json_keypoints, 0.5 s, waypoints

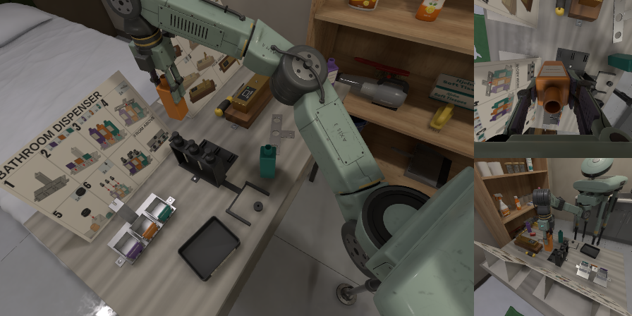R 817 123 1045, 0 -1 -100, -88 -48 0, 45. Base. Camera 258 271 1509, 48 -28 -83, -61 -79 -9
{"arm": {"points": [817.2, 123.7, 1164.9, 845.4, 138.5, 1044.8, 788.8, 107.2, 1045.0]}, "base": [0.0, 0.0, 0.000]}

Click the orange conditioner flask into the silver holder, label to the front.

{"arm": {"points": [761.3, 212.0, 1191.7, 787.9, 202.2, 1071.7, 734.5, 221.7, 1071.8]}, "base": [0.0, 0.7, 0.000]}
